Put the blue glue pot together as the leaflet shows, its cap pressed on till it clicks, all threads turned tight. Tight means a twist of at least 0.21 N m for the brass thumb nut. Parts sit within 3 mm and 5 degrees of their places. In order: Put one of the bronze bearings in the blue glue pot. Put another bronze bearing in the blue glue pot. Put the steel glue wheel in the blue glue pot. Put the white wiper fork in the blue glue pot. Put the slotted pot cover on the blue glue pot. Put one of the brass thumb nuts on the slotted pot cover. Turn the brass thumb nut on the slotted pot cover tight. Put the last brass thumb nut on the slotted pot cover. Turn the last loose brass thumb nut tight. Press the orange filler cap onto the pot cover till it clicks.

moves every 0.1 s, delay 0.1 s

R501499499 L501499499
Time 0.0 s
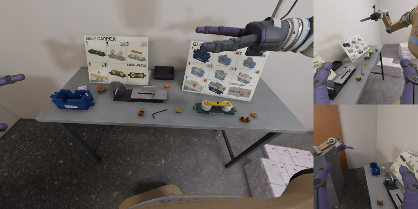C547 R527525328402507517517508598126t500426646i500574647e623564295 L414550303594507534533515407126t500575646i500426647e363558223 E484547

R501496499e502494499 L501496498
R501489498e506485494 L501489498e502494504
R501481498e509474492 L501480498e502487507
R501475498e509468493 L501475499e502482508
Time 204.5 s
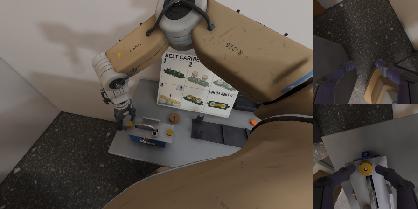C553 R468626320500600500524500597035t500474646i500525647e514523323 L366606256473594521560500580036t500527646i500474646e367526195 E471553

R502500499500455500500
R501503499500478500500
R501503500
hold
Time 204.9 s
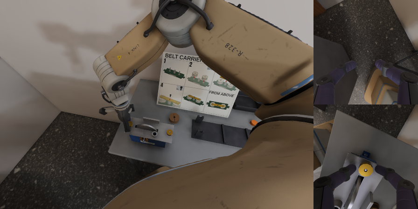C553 R468627320500600500483500599035t500474646i500525647e513521321 L366606256473594521560500580036t500527646i500474646e367526195 E471553

hold
Rt500501500i500499500
R502498499500502501500t500505500i500495500
R502497499500503501500
R502497500500504500500t500505500i500495500
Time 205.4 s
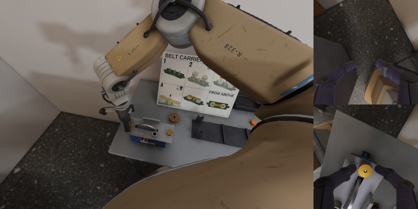C553 R469627320500600500485500599031t500476646i500523647e513521322 L366606256473594521560500580036t500527646i500474646e367526195 E471553

R502498500500506500500t500503499i500496499
R502499499500517500500t500511496i500484494
R502499500500531500500t500519492i500472487
R501499500500545500500t500521491i500470485
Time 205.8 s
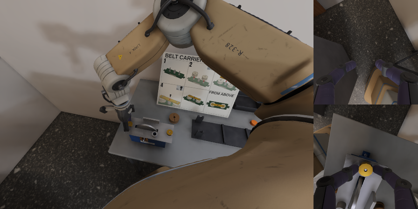C553 R469626320500600500503500600022t500481645i500519646e514523323 L366606256473594521560500580036t500527646i500474646e367526195 E471553

R501498499500555500500i500472487
R501498499500559500500t500519492i500474488
R501498499500560501500t500517493i500475489
R501498499500560501500t500516494i500476490
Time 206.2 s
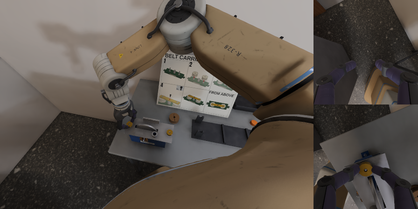C553 R469626320500600500574500567020t500482645i500518646e516528325 L366605256473594521560500580036t500527646i500474646e367526195 E471553

R501499499500560500500t500515494i500477490
R501499499499561500500t500514495i500478491
R501498499500560500500t500513495i500479491e500510502
R501498499500561500500i500480492e499505500
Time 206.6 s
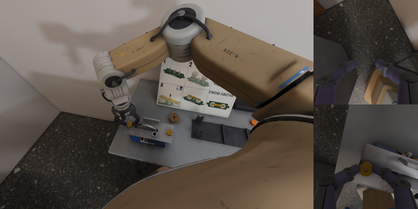C553 R469626320500600500599500486020t500482645i500518646e517534327 L366605256473594521560500580036t500527646i500474646e367526195 E471553

R501499499500560500500t500512495e498501498
R500499499500561500500i500481493e497499500
R500498499500560500500t500512496e497500499
R500498499500560501500e499500499
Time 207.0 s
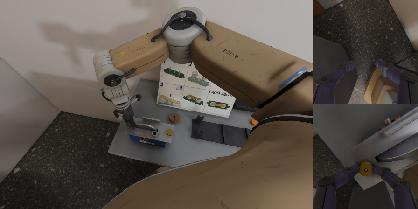C553 R469626320500600500552500414021t500482645i500519646e517534327 L366605256472594521560500580036t500527646i500474646e367526195 E471553

R500499499500560501500t500511496e499500500
R500499500500561501500i500483493e499501500
R500499500500562500500t500510496i500484494e497500500
R500499500499562500500e498500499
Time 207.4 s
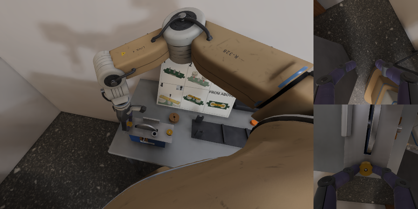C553 R469626320500600500466500406021t500481645i500519646e517534327 L366605256472594521560500580036t500527646i500474646e367526195 E471553

R500498500500560501500t500509496e499499500
R500498500500560501500e499498500
R501499500500560500500e498502499
R501499500500561500500t500512496e498502499
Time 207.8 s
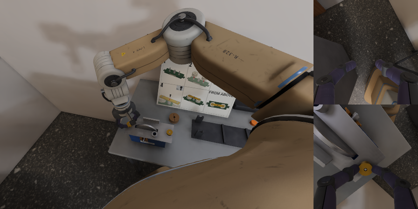C553 R469627320500600500406500466021t500480645i500518646e517535327 L366606256473594521560500580036t500527646i500474646e367527195 E471553

R501498500500560500500i500483494e498499499
R501498500500560501500t500513495i500482493
R501499500500556501500t500510496i500486495e500507502
R502498500500534500500t500504499i500496499
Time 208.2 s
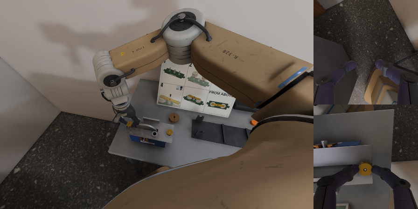C553 R469626320500600500414500550021t500480646i500517646e518535328 L366605256473594521560500580036t500527646i500474646e367526195 E471553

R502498500500507500500t500499500i500501500
R502497499500478500500t500497500i500504500
R502497499500458500500t500495500i500505500
R501498499500446500500t500495500i500507500
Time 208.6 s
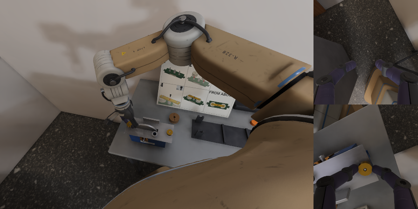C553 R469626320500600500412500548027t500477646i500520646e517534327 L366605256473594521560500580036t500527646i500474646e367526195 E471553

R501498500500442500500e495486495
R502499499500439500500
R502499499500439500500i500501500
R502499499500439500500
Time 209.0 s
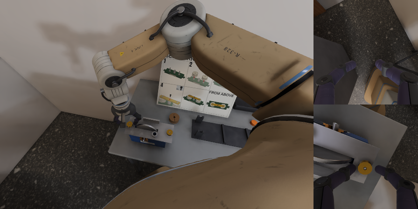C553 R469626320500600500406500466037t500473646i500526646e516529325 L366605256473594521560500580036t500527646i500474646e367526195 E471553

R502498500500440501500e495486493
R502498499500440500500
R501498500500439500500e497495496
R501499499500438500500e499500499
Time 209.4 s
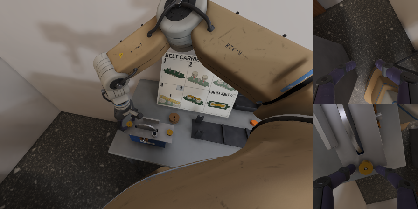C553 R469626320500600500467500405037t500473646i500526646e514524323 L366605256472594521560500580036t500527646i500474646e367526195 E471553

R502499500500440500500e499503500
R502498499501438501500e498502499
R502499499500438501500e500500500
R501499499500439500500e499500499
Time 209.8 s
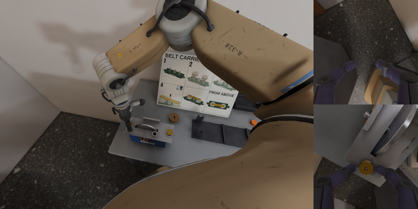C553 R469626320500600500553500415037t500473646i500526646e515524324 L366605256473594521560500580036t500527646i500474646e367526195 E471553

R501499500501439500500e498503499
R502499500501439500500e499503500
R502499499500439500500e499500499
R502499499500438500500e498499498
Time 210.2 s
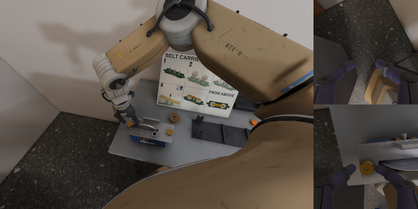C553 R469626320500600500599500488035t500473646i500525646e514524323 L366605256473594521560500580036t500527646i500474646e367526195 E471553

R502499499500440501500e499500499
R502498500500440501500e499503500
R502499500501439500500e499503500
R501499500501439500500
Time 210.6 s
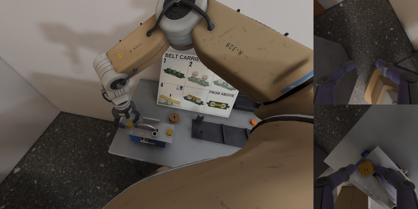C553 R469626320500600500572500569036t500473646i500525646e515524324 L366605256472594521560500580036t500527646i500474646e367526195 E471553

R501499499500438500500e498500498
R502498499500439500500
R502499500500444501500t500505500i500496500
R501500500500464500500
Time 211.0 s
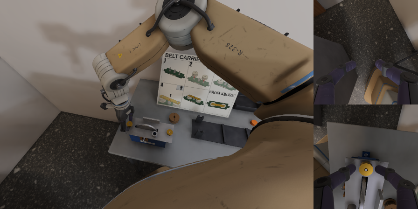C553 R469626320500600500492500600036t500473646i500525646e514521322 L366605256473594521560500580036t500527646i500474646e367526195 E471553

R501500499500486500500t500505500i500496500
Rt500505500i500496500
R502499500t500503499i500497499
Rt500512496i500483494
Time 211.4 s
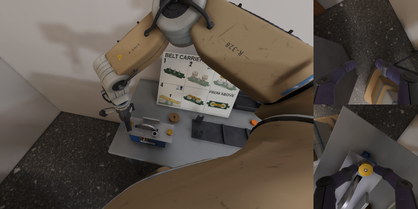C553 R469626320500600500470500596025t500479646i500521646e513521321 L366605256473594521560500580036t500527646i500474646e367526195 E471553

Rt500519492i500472488
Rt500520491i500471487
Rt500520491
Rt500519492i500475489
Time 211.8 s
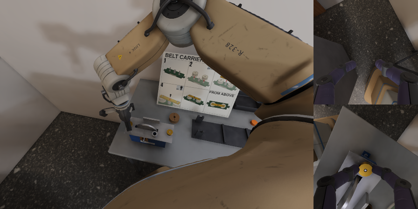C553 R469626320500600500471500596021t500481645i500518645e513521322 L366605256473594521560500580036t500527646i500474646e367526195 E471553

Rt500513496i500483494
Rt500508498i500489497
hold
Ri500490497
Rt500508497
R502499500500510500500t500507497i500491497
R502499500500529500500t500507498
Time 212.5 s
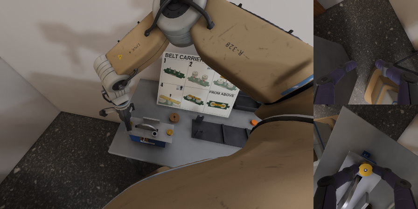C553 R469626320500600500472500596023t500480646i500519646e514521322 L366605256473594521560500580036t500527646i500474646e367526195 E471553

R501499500500546500500t500506498i500492498
R501499500500556500500t500507498i500491497
R501498499500559500500t500509497i500489496
R502499499500561500500t500510496i500487495
